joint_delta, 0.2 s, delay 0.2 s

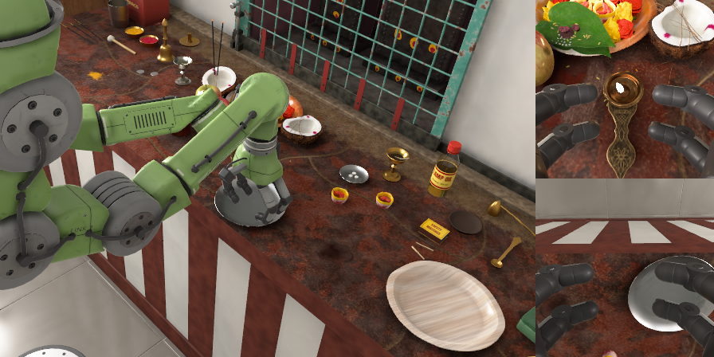R joints -1 -15 70 57 121 146 31, 493 -193 110, 0 0 -100, -2 100 0, 48, tips 18 -32 131, 18 32 131, -18 32 131, -18 -32 131. L joints -25 14 28 51 126 66 -58, 711 42 65, 74 20 -64, 26 -97 0, 42, tips 18 29 131, 18 -29 131, -18 -29 131, -18 29 131. Torso joints 665. Camera -97 -704 832, 60 49 -64, 69 -72 10

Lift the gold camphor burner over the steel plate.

R500500500501500500500499t500500500i500500501m500500501r500500501 L503524452466498439555488t500494499i500509498m500509498r500491498
